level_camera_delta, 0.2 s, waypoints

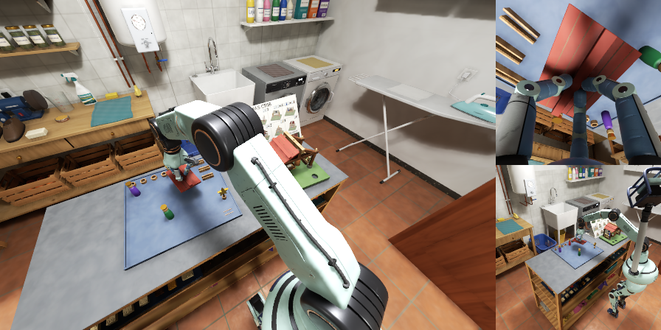R -293 561 468, -8 100 1, -74 -5 -67, 12, tips 0 -18 146, 10 8 144, -9 8 145. Base. Camera 684, 0 73 69, 100 0 0

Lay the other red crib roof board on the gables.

R553482524498504503488t500508496i496495497m503495497 B500500500
